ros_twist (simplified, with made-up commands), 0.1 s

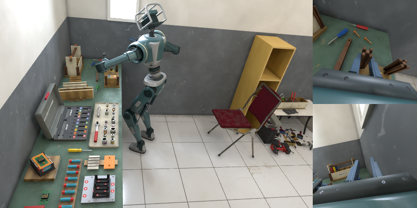R 397 -326 287, 94 29 20, 29 -96 0, 31. L 476 30 96, 46 -72 -53, -84 -54 0, 23. Base. Camera -745 1898 1143, 26 -79 -56, -92 -39 11

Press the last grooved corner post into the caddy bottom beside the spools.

right_twist: {linear: {x: 0.000, y: 0.000, z: 0.000}, angular: {x: 0.00, y: 0.00, z: 0.00}}
right_gripper: {position: 0.031}
left_twist: {linear: {x: -0.001, y: 0.001, z: -0.016}, angular: {x: 0.00, y: 0.00, z: 0.00}}
left_gripper: {position: 0.000}
cmd_vel: {linear: {x: 0.000, y: 0.000}, angular: {z: 0.00}}
